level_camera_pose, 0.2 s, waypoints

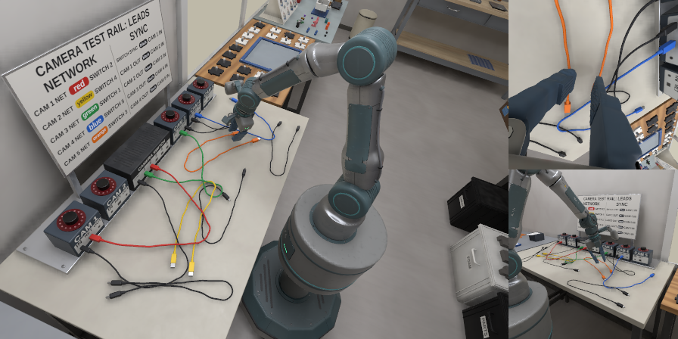R 50 768 870, -14 94 31, -40 -34 85, 28. Base. Camera 842, 13 74 66, 99 -17 0
R513692467486594531460466585028 B500500500

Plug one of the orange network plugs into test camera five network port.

B493483500
